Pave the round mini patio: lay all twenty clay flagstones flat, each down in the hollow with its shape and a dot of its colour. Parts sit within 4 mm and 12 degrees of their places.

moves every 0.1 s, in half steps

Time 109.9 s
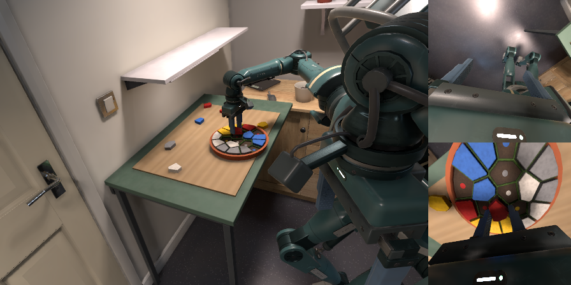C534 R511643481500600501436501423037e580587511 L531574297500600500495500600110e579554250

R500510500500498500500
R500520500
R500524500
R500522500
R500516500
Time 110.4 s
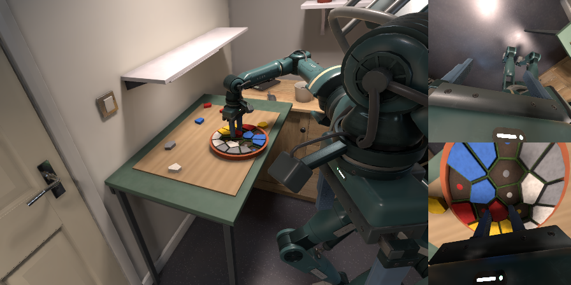C534 R511648481500600501436501423037e579587511 L531574297501600500495500600110e579554250

R500510500
R500506500
R500504500500500500510
R500502500500500500505
hold
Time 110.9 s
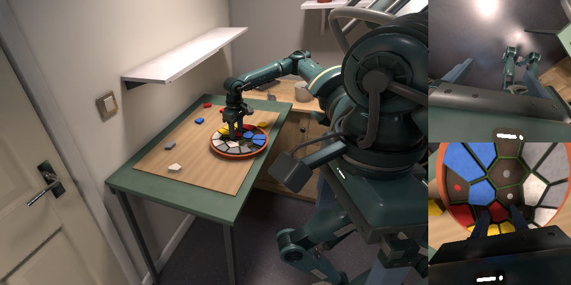C534 R511649481500600501436501423045e579588511 L531574297500600500495500600110e579554250

hold
hold
hold
R500480500
R497464497500502500500
R485468488500512500500
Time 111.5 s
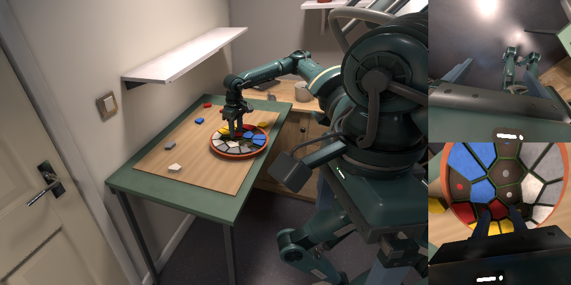C534 R511647481500600501436501423042e579587511 L531574297501600500495500600110e579554250

R469482479500526500513
R450494467498542499500
R435498456498556499500e418508486 Le498500499
R423500447500564500500
R419498446502568501500
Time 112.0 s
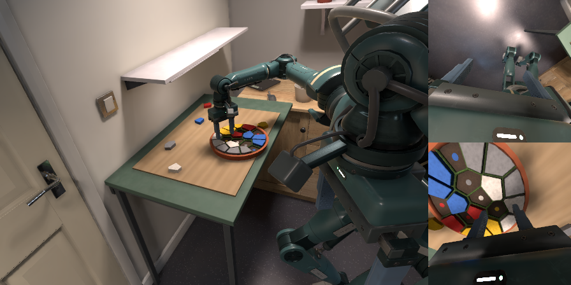C534 R497643472500600500411501454055e562590508 L531574297500600500495500600110e578554250

R420502444500570500500
R420502444500570500500
R420502444500568500500
R420502444499568502500
R420502444499570502500
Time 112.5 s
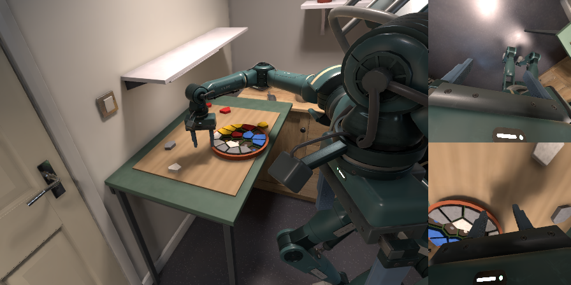C534 R476644457501600500401501515055e539592496 L531574297500600500495500600110e578554250

R419502446502570501500
R419504446502568501500
R423504447499564502500
R437504456499554502500
R451502466500542500500
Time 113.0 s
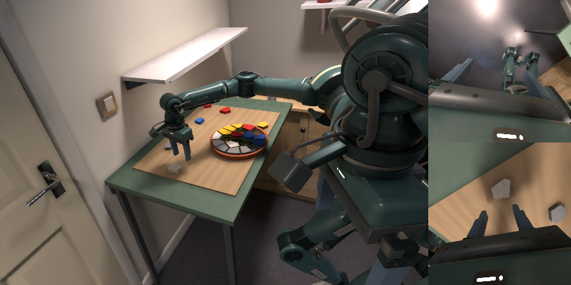C534 R456645444501600501426500567055e521594479 L531574297500600500495500600110e578554250

R468502478502528501500
R479502486501518503500
hold
R494500498500504500500
hold
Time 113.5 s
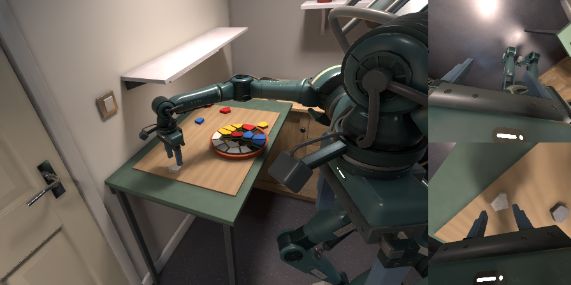C534 R451645440501600501437499578055e518594473 L531574297500600500495500600110e578554250

hold
hold
hold
hold
R500516500
R502532501
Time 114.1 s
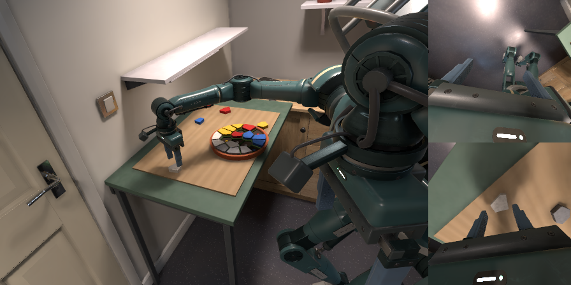C534 R451647440501600501437500578055e517594473 L531574297500600500495500600110e578554250

R502536501
R500530500
R500520500
R500512500500500500493
R500506500
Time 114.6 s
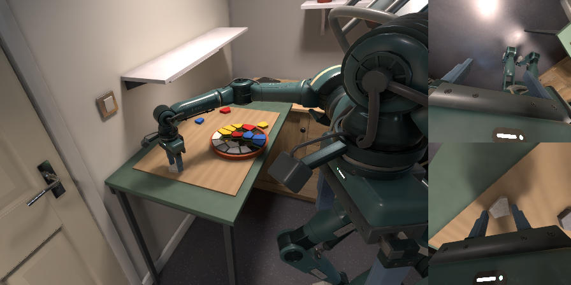C534 R451653440501600501437500578048e518597473 L531574297500600500495500600110e578554250

R500504500500500500493
hold
R500502500500500500493
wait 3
R500500500500500500493
R500494500500500500504
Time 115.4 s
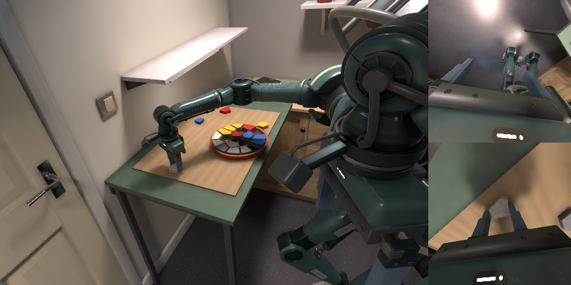C534 R451653440501600501437500578041e518597473 L531574297500600500495500600110e578554250

R500480500
R506466502499506502500e501480509
R514458507499520502500e510476520
R524460515500538500500
R535464521499552497500
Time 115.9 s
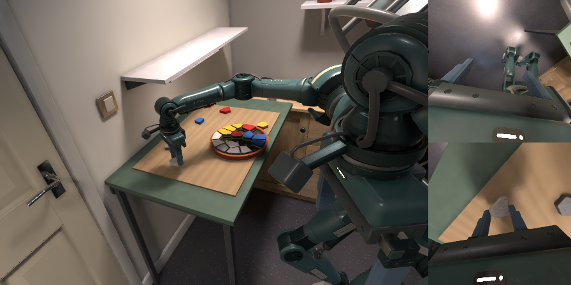C534 R454645442500600501449499586041e520593477 L531574297500600500495500600110e578554250

R545474522498564499500
R550488526500570500500
R551498529500574500500
R549500528499574497500
R550500526499574497500
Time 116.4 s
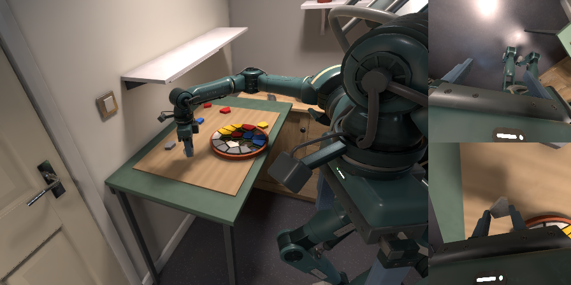C534 R466642448500600500508500600041e529593488 L531574297501600500495500600110e578554250

R550500526501574498500
R552502527500574500500
R550502526500574500500
R550500526500574500500
R550500526501574498500
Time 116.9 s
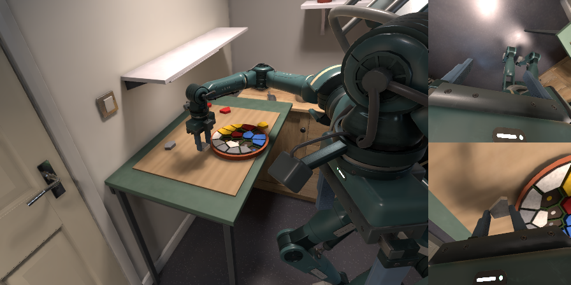C534 R479642455500600500568500573041e541593498 L531574297501600500495500600110e578554250

R551500529499574497500
R549500528498574499500
R549500528500574500500
R550502526501572498500
R550502526501572498500
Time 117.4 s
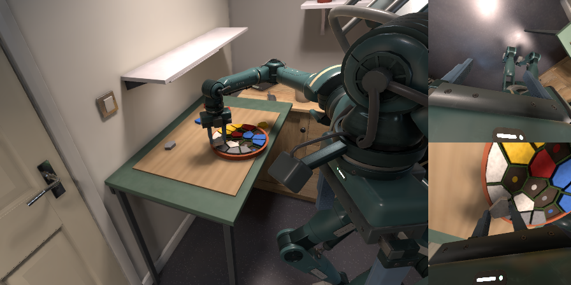C534 R492642462500600500598500521041e555592505 L531574297501600500495500600110e578554250

R549502528501574498500
R551502529501574498500
R550502526500572500500
R543502524500564500500
R536502519501552498500
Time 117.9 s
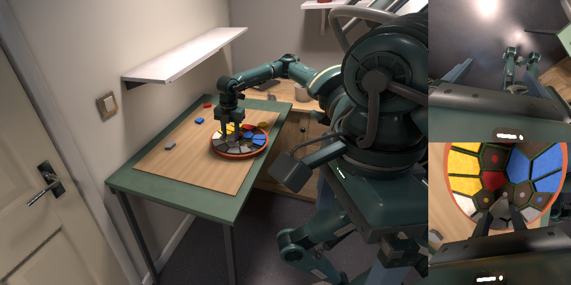C534 R506643469500600501588500453041e569589509 L531574297501600500495500600110e578554250

R525502513501538498500
R516500508500524500500
R509500505500512500500
hold
R502500501500502500500
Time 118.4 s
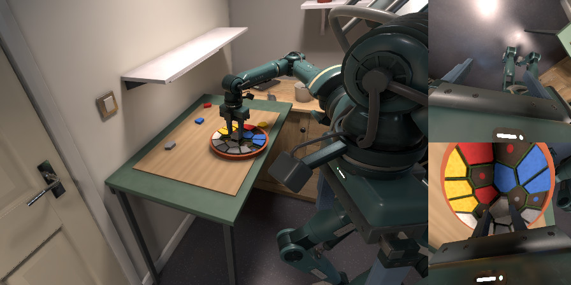C534 R510643471501600501577500436041e573588510 L531574297500600500495500600110e578554250

hold
hold
hold
R500510500
R500520500
R500524500
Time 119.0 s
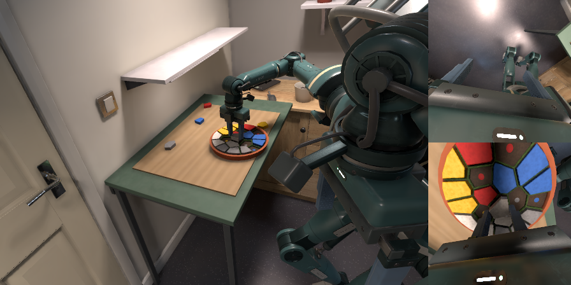C534 R510645471501600501577500436041e574588510 L531574297500600500495500600110e578554250

R500520500500498500500
R500516500
R500510500
R500506500
R500504500500500500510
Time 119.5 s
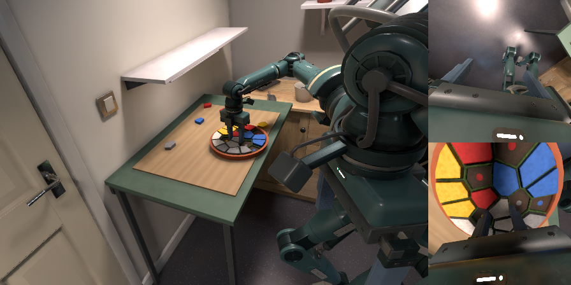C534 R510649471501600501577500436041e574589510 L531574297500600500495500600110e578554250

R500502500500500500505
hold
hold
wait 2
R500482500
R500464500
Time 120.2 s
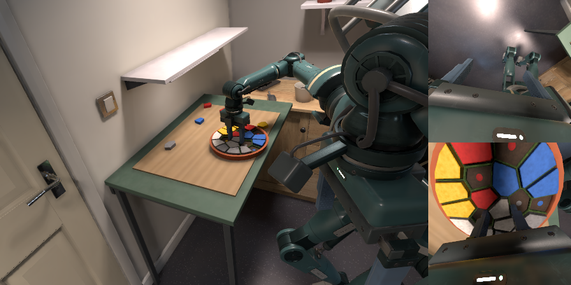C534 R510649471501600501577500436046e574589510 L531574297500600500495500600110e578554250

R503464499
R504478499
R504490499501500498500
R503498499
hold
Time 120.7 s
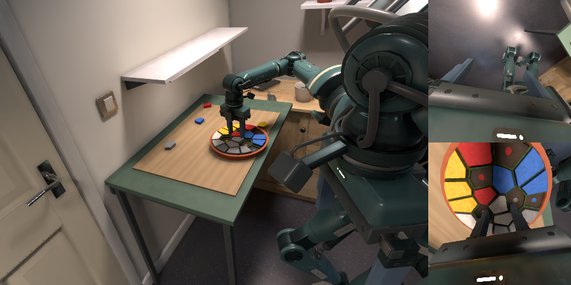C534 R511643471501600501577500436046e574588510 L531574297500600500495500600110e578554250

hold
hold
B499499500
B498496500
B497492500
B496487500
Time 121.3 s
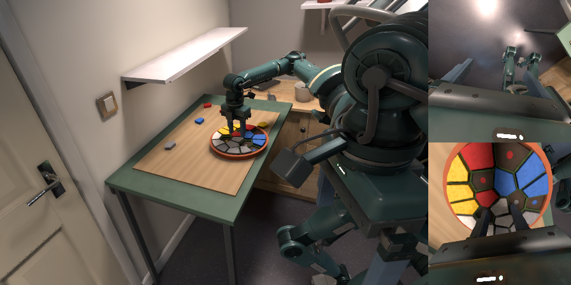C534 R511643473501600501577500436046e574588512 L532574298500600500495500600110e579554251

B494483500
B492479500
B490475500
B489472501
B488469501
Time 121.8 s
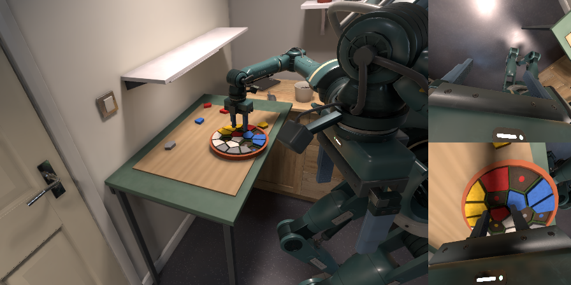C534 R516643486501600501577500437046e578588523 L536574312501600500495500600110e583554263

B487466501
B486464500
B486463500
B486462500
B485461501
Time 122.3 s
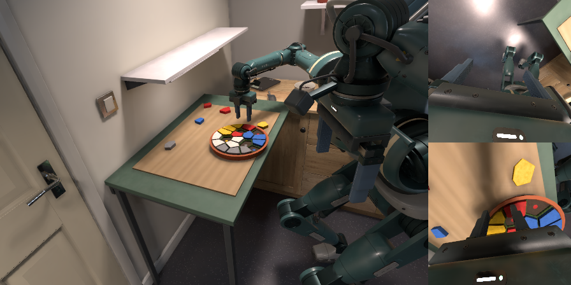C534 R522643505501600501577500437046e584588542 L543574331501600500495500600110e589554282

B485460501
B485460501
B485462500
B486463500
B487465500
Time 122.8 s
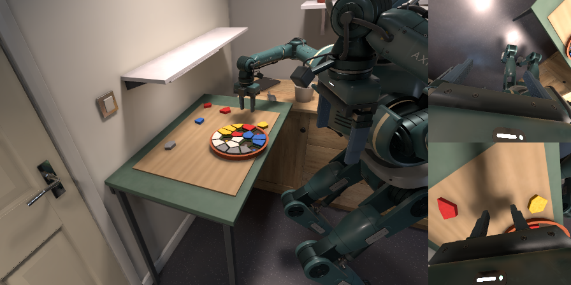C534 R528643524501600501577500437046e591588563 L549574350500600500495500600110e596554303

B488467501
B488470501
B490473500
B491477500
B493481500
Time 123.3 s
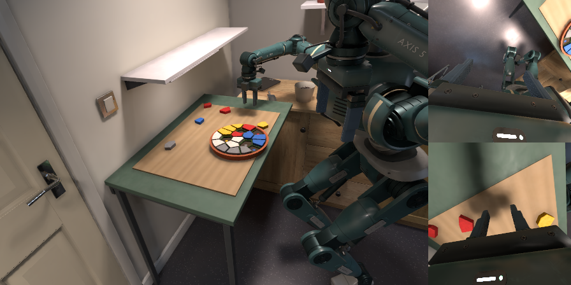C534 R533643540501600501578499437046e596588579 L554574366501600500495500600110e601554318

B494485501
B496488500
B497493500
hold
hold
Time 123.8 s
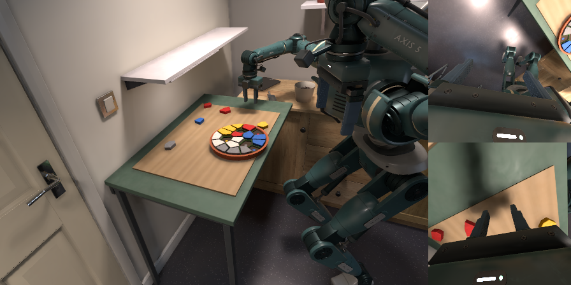C534 R534643545501600501578500437046e597588584 L556574371500600500495500600110e603554324

hold
hold
hold
hold
R481500510508496494508
R462502523517490487500
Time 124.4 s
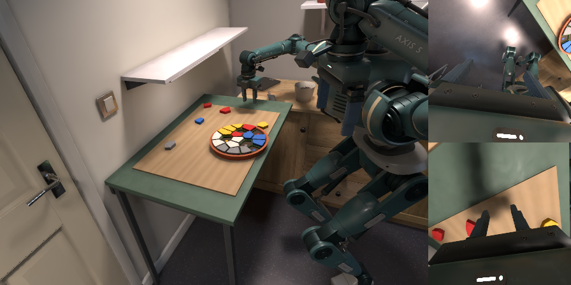C534 R532643546504600505579500438051e595589584 L556574370500600500495500600110e603554323

R437502533526482481500
R419502543531478479500
R406502550533476478500
R398502553535474480500
R396500554533472486500
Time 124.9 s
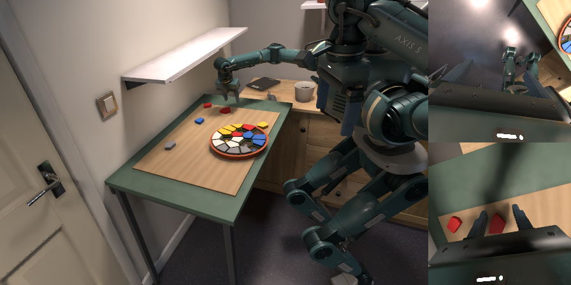C534 R512643557517594530589499454054e569595574 L556574370500600500495500600110e603554324

R394500554529472489500
R395500552524474493500
R399500547518474496500e435492443
R414502540513478498500e448490450
R431500533511482500500
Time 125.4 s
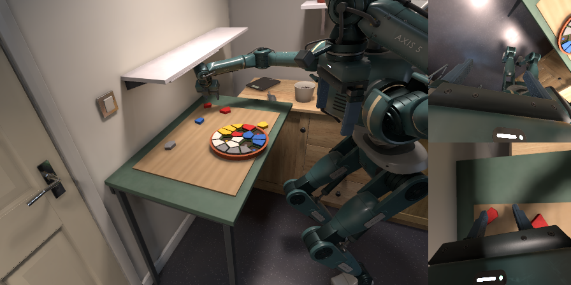C534 R485644570515584552597498475054e551594559 L556574370500600500495500600110e603553323

R454502522506486500500
R472500513
R485500507501496503500
R492500504
hold
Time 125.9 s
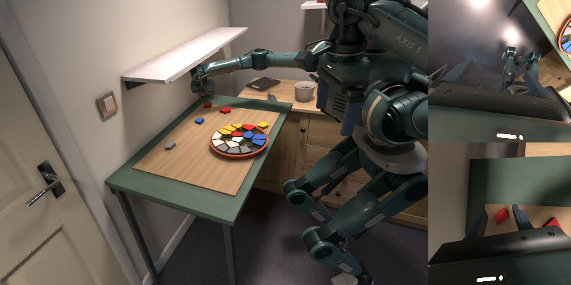C534 R479644572512583554598499480054e547594555 L556574370500600500495500600110e603554323

hold
hold
R498516499
R499530497
R499536497
R501528498
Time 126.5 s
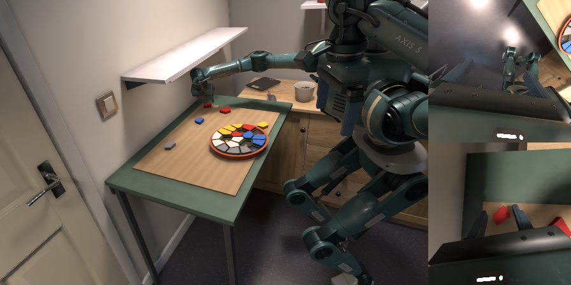C534 R479649572512583554598499480054e546596554 L556574370500600500495500600110e603554323

R500520500
R500512500500498500500
hold
hold
hold
R500500500500500500493
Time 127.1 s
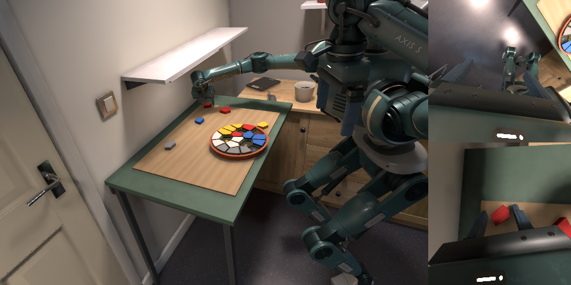C534 R479651572511583554598499481054e547597554 L556574370500600500495500600110e603554323

R500502500
R500502500500500500493
hold
R500500500500500500493
hold
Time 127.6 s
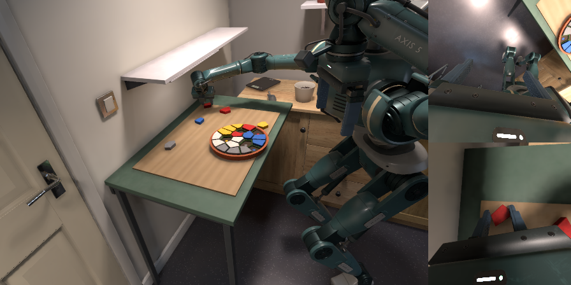C534 R479652572511583554598499481040e547597554 L556574370500600500495500600110e603554323

hold
hold
R500500500500500500493
R500500500500500500504
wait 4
R500486500
R501472498500498500500
R508462484500488500500
R515460465500474500500
R523464442500456500500
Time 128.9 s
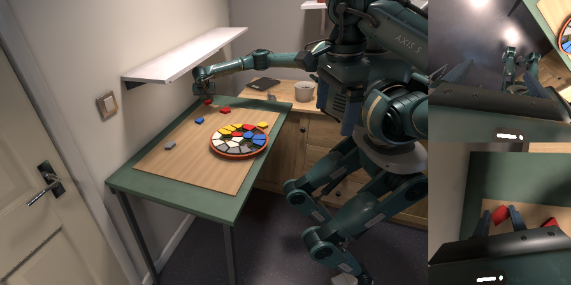C534 R480645568506583555600499490040e549595558 L556574370501600500495500600110e603554323

R531468424500442500500
R538482412500434500500
R540494406500430500500
R538502403498428499500
R539502401499428497500
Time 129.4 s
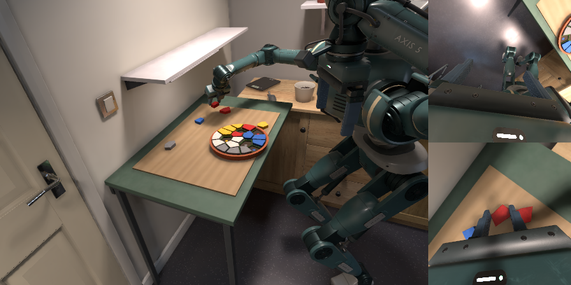C534 R490641546474583549588500547040e560593568 L556574370501600500495500600110e603554323

R542502400501428498500e525496519
R542502398500428500500e520492516
R542502398498428499500
R543502396499428497500
R544502395498428499500
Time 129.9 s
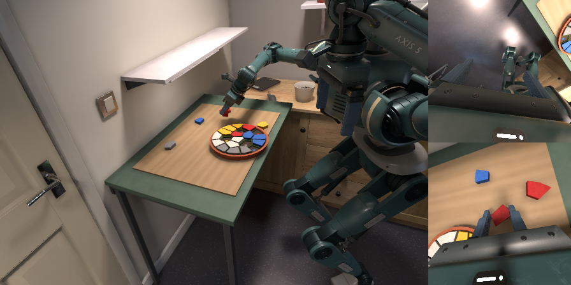C534 R500641522452583527547499588040e565592572 L556574370501600500495500600110e603554324

R546504395500428500500
R546504400500430500500
R545502403500434500500e491498495
R538502418498444499500
R532502435499456497500
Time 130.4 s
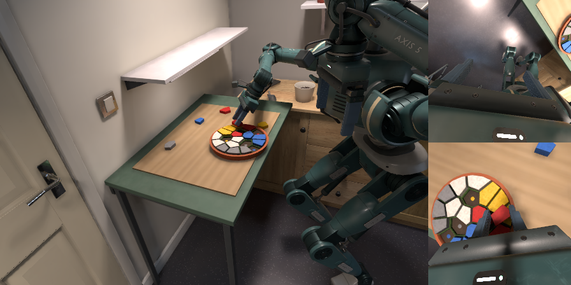C534 R511641496445583494487499599040e564593571 L556574370500600500495500600110e603554324

R521502459501470498500
R512500477500482500500
R507502487
R502502494500496500500
R501500498500498500500
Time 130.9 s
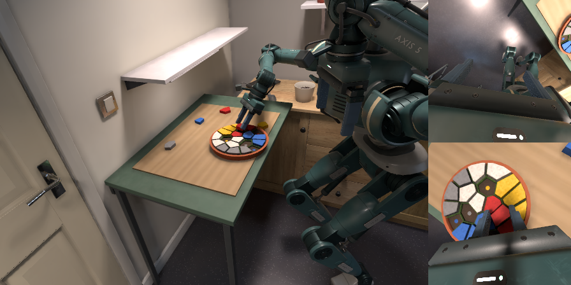C534 R515642488448584483467499594040e562594570 L556574370501600500495500600110e603554324

hold
hold
hold
R500506500
R500514500500502500500
R501518498
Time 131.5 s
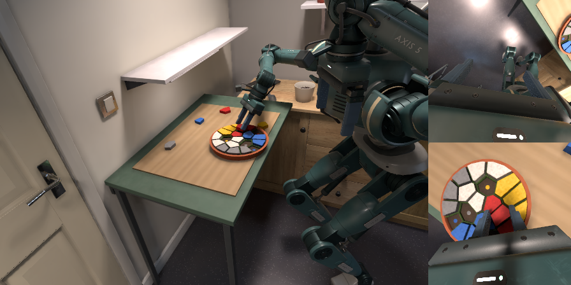C534 R516643488448584483467500595040e562594570 L556574370500600500495500600110e603554324

R500516500
R500512500
hold
R500502500
R500502500500500500510
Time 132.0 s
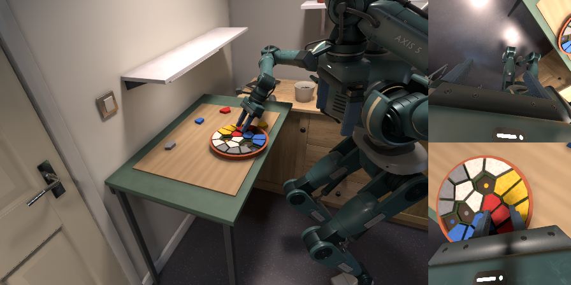C534 R515646487448584483468500595040e562595570 L556574370500600500495500600110e603554324

R500502500500500500505
hold
hold
hold
hold
R500488500
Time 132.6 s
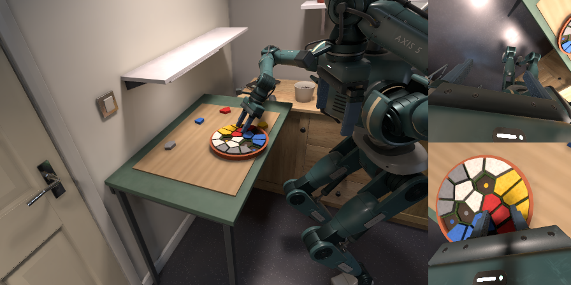C534 R516646487448584483468500595045e562595570 L556574370500600500495500600110e603554324

R499478504
R496478518500498500500
R492488535500496500508
R485494560501496498500
R481498578501494496500
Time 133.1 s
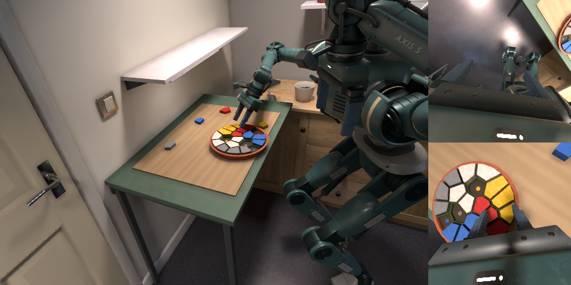C534 R513642497450585482465499594053e569593574 L556574370501600500495500600110e603554324

R477500589502494494500
R477502594502492494500
R477502596503492492500
R477502596503492491500
R477502596505494491500
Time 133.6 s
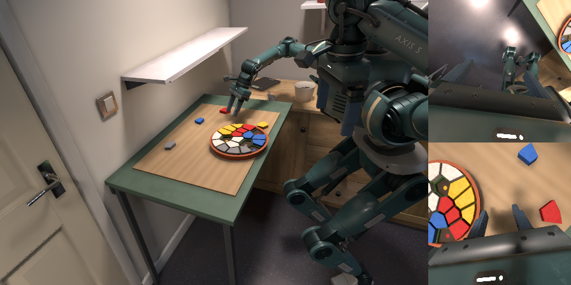C534 R507643521457588480459500591053e586590581 L556574370500600500495500600110e603554324

R479504596506494489500
R479506595507492487500
R481506591507492487500
R483506577508494490500
R488504559505496491500e494494500
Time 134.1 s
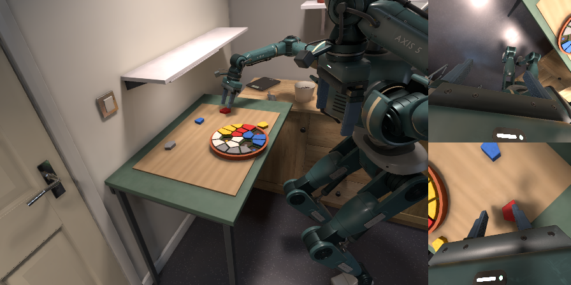C534 R503644544467593483454500589053e590590582 L556574370500600500495500600110e603554324

R491502537505496493500e492494499
R494502523e494498500
R499502510e498502499
R500500506501500498500e497500501
Re498498499
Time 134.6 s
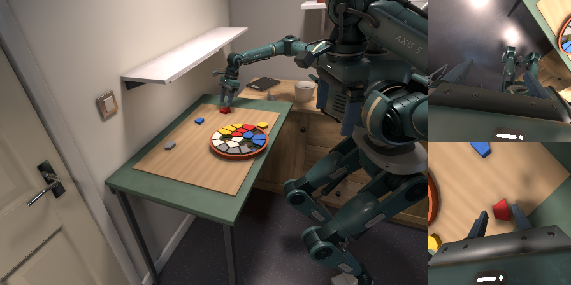C534 R502644549471594484452500588053e589589582 L556574370500600500495500600110e603554323

hold
hold
hold
R498516499
R498530499
R500534500
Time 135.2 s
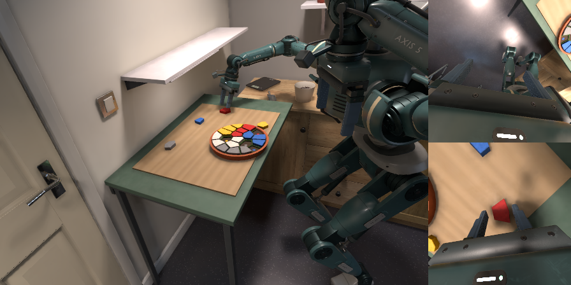C534 R502648548471594484452500588053e588589582 L556574370500600500495500600110e603554323

R502528501
R502520501
R500512500
hold
hold
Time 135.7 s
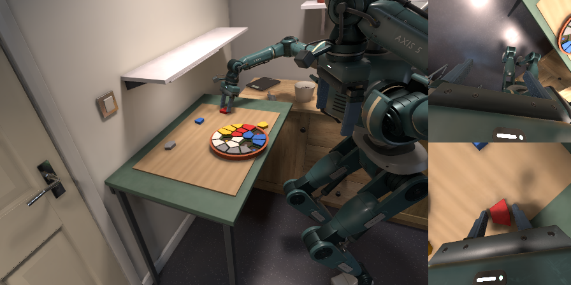C534 R502652548471594484452500588053e588590582 L556574370500600500495500600110e603554323

R500500500500500500493
hold
R500502500
R500502500500500500493
hold
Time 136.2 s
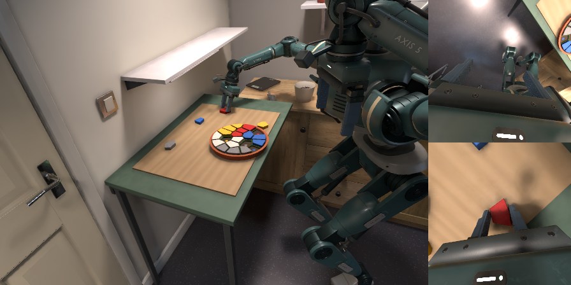C534 R502652548471594484452500588042e588590582 L556574370500600500495500600110e603554323

R500500500502500501493
hold
R500500500500500500500
hold
hold
